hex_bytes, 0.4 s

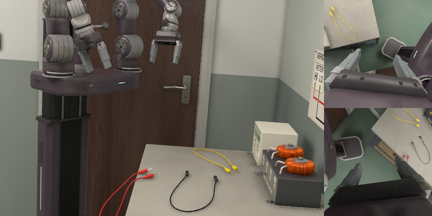R -220 244 1862, 38 92 3, 70 -27 -66, 94. L 22 230 2084, -11 93 -34, -90 5 43, 94. Base. Camera 560, 1 20 98, 100 -6 0

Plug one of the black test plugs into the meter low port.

7F37FF7FE80080080000080E8097FD8027F8801000AD92F8AF9
